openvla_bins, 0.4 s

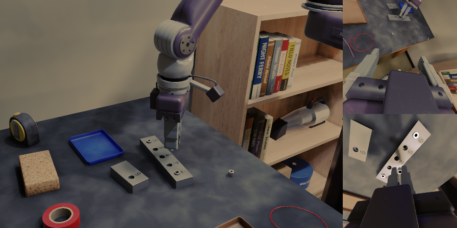R 2 58 808, -3 88 47, 23 -45 86, 11. L 365 -25 692, -83 35 44, 6 -73 69, 94. Camera 1302, 5 -89 -46

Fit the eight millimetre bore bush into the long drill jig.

114 138 134 127 128 128 1 128 128 128 128 128 128 255
